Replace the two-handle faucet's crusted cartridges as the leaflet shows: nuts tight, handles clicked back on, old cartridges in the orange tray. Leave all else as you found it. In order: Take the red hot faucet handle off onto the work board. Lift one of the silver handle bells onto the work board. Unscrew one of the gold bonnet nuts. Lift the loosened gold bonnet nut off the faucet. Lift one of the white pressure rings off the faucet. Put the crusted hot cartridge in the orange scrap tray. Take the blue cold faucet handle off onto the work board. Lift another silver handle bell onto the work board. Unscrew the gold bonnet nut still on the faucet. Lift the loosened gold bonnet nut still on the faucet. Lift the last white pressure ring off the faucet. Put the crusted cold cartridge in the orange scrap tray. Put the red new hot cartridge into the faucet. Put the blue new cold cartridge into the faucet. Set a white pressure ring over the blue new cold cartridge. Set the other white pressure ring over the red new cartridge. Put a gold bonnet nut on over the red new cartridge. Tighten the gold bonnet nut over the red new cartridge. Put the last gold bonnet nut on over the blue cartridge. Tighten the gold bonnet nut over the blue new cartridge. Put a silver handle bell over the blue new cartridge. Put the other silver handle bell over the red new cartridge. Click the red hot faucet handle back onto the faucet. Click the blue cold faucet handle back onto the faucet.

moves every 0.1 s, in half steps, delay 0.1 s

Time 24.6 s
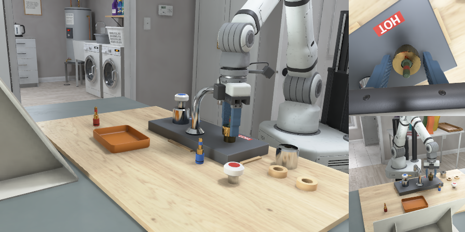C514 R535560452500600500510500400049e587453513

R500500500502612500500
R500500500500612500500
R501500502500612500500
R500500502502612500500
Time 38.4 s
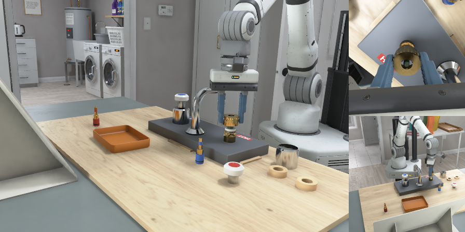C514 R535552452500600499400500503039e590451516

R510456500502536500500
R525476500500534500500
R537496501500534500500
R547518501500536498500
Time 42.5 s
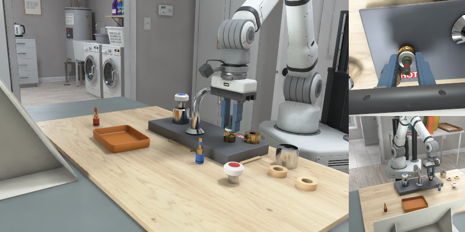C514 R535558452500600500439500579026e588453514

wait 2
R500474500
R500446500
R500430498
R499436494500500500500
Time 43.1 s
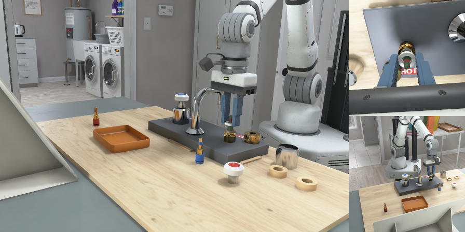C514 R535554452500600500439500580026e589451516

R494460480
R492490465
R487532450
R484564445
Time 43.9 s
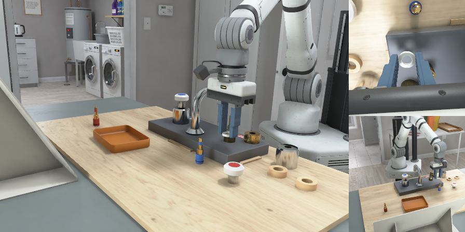C514 R532560438500600500439500580026e583458504

R500520500
hold
hold
hold
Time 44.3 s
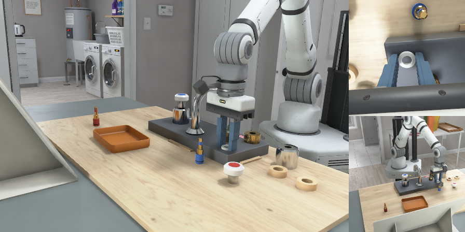C514 R532565438500600500439500579026e581460502

R500500500500500500517
hold
hold
hold
hold
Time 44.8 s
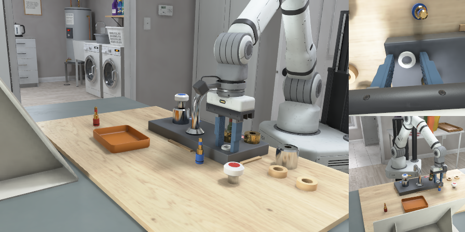C514 R532566438500600500439500579043e581460502

hold
R500484502
R500458502
R503432507500500500487
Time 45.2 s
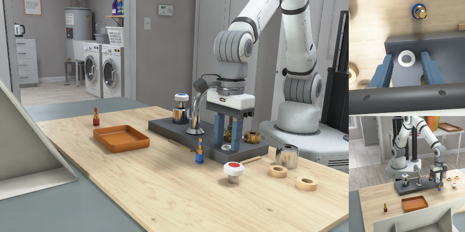C514 R532563438500600500439500579043e582460502

R505414515
R508422529
R512446544
R515482551
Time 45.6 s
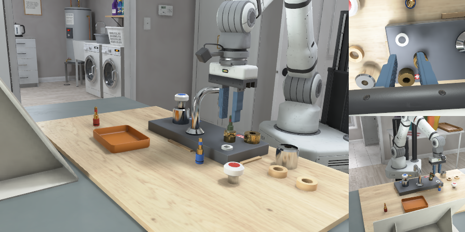C514 R533547443500600500439500580030e586455509

R515510551
R509532539
R504544519
R501538504
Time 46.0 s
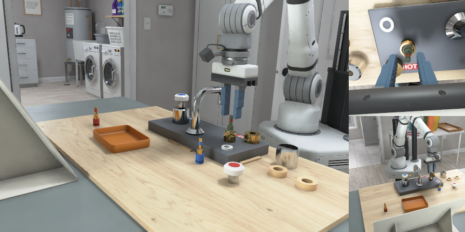C514 R535550452500600500439500580030e590451516

R500518500
hold
hold
R500500500500500500470
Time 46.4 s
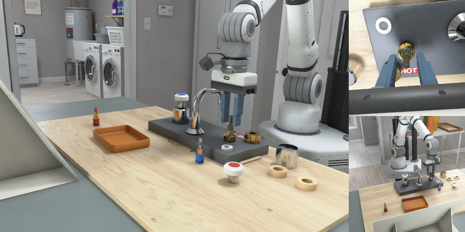C514 R535554452500600500439500579030e589452515

hold
hold
hold
hold
hold
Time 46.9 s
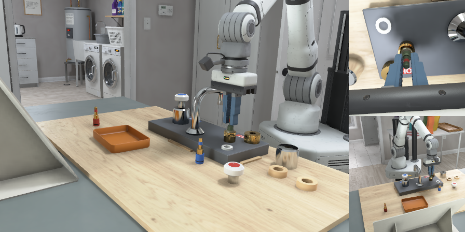C514 R535554452500600500439500579009e589452515

hold
hold
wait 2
R500476500
R496452499
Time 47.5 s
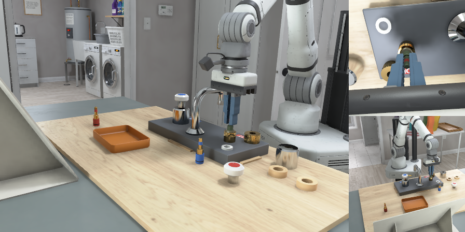C514 R535554452500600500439500579007e589452515

R475446502
R448458504
R419476503
R401486503
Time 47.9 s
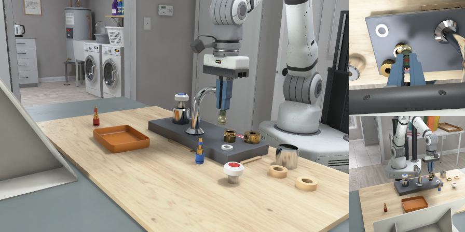C514 R528544453500600500439500579007e588451517

R392496505
R389500507
R392504505
R392508505
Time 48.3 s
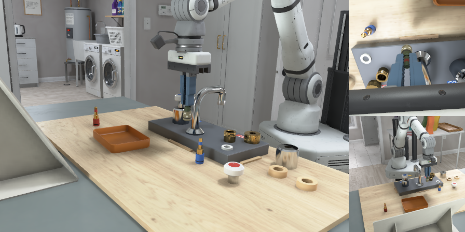C514 R505543454500600500439500580007e575458512

R392512505
R392514505
R394520506
R400526505
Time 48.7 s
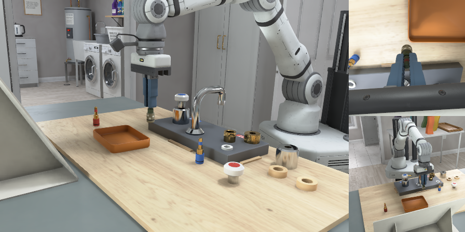C514 R481546455500600500439500580007e560470507

R423534504
R450538503498500501500
R477524501
hold
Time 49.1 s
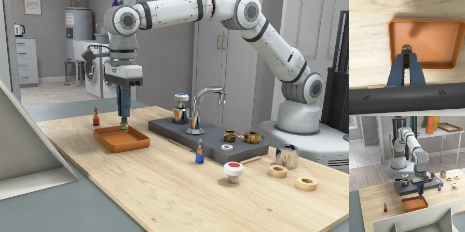C514 R467553456500600500439500580007e547484504

hold
hold
hold
hold
R501520502
